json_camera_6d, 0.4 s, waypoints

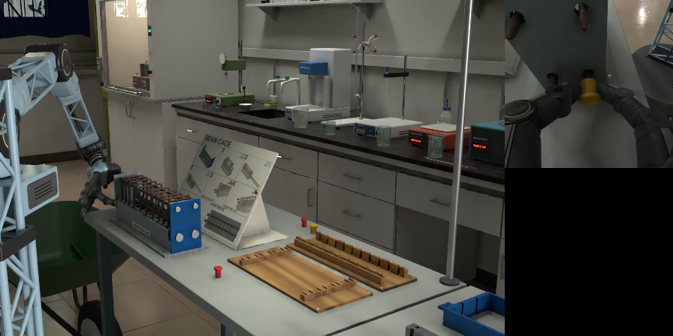R -449 103 2088, 48 64 -60, -87 24 -44, 15, tips 0 -20 176, 30 118 162, 0 18 179, -30 117 164. Base. Camera 621, 0 -97 -23
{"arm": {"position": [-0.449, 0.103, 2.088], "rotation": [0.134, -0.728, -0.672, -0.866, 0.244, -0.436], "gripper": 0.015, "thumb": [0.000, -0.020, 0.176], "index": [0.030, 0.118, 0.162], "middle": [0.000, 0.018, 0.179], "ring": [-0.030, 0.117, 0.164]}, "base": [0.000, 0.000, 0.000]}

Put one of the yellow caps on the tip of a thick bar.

{"arm": {"position": [-0.445, 0.104, 2.082], "rotation": [0.134, -0.728, -0.672, -0.866, 0.244, -0.436], "gripper": 0.000, "thumb": [0.000, -0.018, 0.175], "index": [0.030, 0.122, 0.159], "middle": [0.000, 0.015, 0.178], "ring": [-0.030, 0.121, 0.160]}, "base": [0.000, 0.000, 0.001]}
